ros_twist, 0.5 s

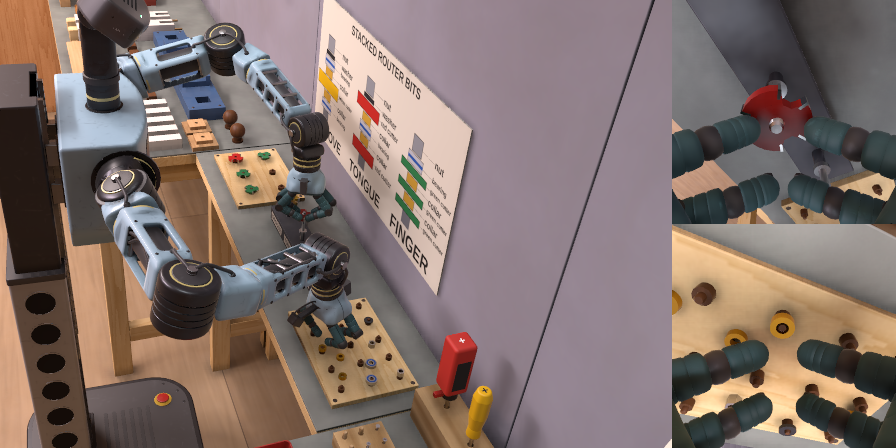R 421 -355 39, 16 7 -99, -41 91 0, 14, tips 19 -16 109, 19 15 109, -19 15 109, -19 -15 109. L 456 -46 99, 0 -10 -99, 91 -42 4, 22, tips 19 18 109, 19 -20 109, -19 -10 105, -19 10 105. Base. Camera 6 -1347 1044, 31 76 -57, 94 -32 9

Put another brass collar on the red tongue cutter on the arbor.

right_twist: {linear: {x: 0.000, y: 0.000, z: 0.000}, angular: {x: 0.00, y: 0.00, z: 0.00}}
right_gripper: {position: 0.014}
right_thumb: {thumb_x: 0.000, thumb_y: 0.000, thumb_z: 0.000}
right_index: {index_x: 0.000, index_y: 0.000, index_z: 0.000}
right_middle: {middle_x: 0.000, middle_y: 0.000, middle_z: 0.000}
right_ring: {ring_x: 0.000, ring_y: 0.000, ring_z: 0.000}
left_twist: {linear: {x: -0.009, y: 0.004, z: -0.012}, angular: {x: 0.00, y: 0.00, z: -0.49}}
left_gripper: {position: 0.007}
left_thumb: {thumb_x: 0.000, thumb_y: 0.000, thumb_z: 0.000}
left_index: {index_x: 0.000, index_y: 0.000, index_z: 0.000}
left_middle: {middle_x: 0.000, middle_y: 0.000, middle_z: 0.000}
left_ring: {ring_x: 0.000, ring_y: 0.000, ring_z: 0.000}
cmd_vel: {linear: {x: 0.000, y: 0.000}, angular: {z: 0.000}}
